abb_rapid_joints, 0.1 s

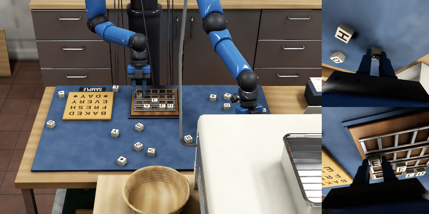R joints -38 -5 108 -11 -88 37, 405 -19 52, 31 0 -95, 0 100 0, 32. L joints 18 39 42 0 -63 1, 680 415 37, 29 10 -95, -33 94 0, 23. Torso joints 793. Base. Camera 2104 35 1203, -81 2 -58, 2 100 1
T_ROB_R: MoveAbsJ [-37.6,-5.1,107.6,-11.0,-88.1,36.7], vmax, fine, tool0;
T_ROB_R: g_MoveTo 31.8;
T_ROB_L: MoveAbsJ [18.4,39.0,41.6,-0.2,-63.0,1.0], vmax, fine, tool0;
T_ROB_L: g_MoveTo 22.8;
Set_torso [792.6];
Set_base [0.0,0.0,0.0];

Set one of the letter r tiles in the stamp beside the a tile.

T_ROB_R: MoveAbsJ [-37.5,-5.0,108.4,-11.0,-89.0,36.5], vmax, fine, tool0;
T_ROB_L: MoveAbsJ [18.4,38.7,43.1,-0.2,-64.2,1.0], vmax, fine, tool0;
T_ROB_L: g_MoveTo 0.0;
Set_base [-0.1,-0.1,0.0];
